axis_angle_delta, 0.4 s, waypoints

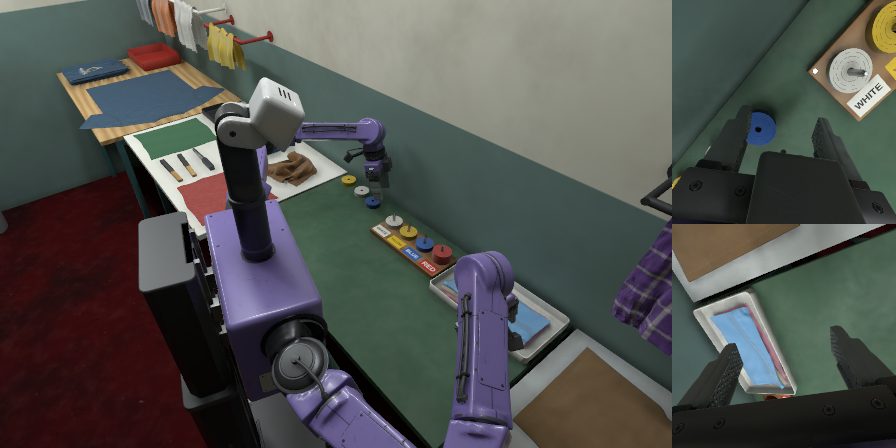R 442 -244 183, 33 9 -94, -94 -9 -34, 93. L 517 402 88, 15 -14 -98, -67 -74 1, 66. Base. Camera -2 -633 887, 25 73 -63, 94 -35 -3

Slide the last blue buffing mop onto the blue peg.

right position: 0.0 0.0 0.0
left position: -0.9 4.7 -4.5; rotation: 0.88 -0.47 -0.03 0.5
base: 0.0 0.0 0.0
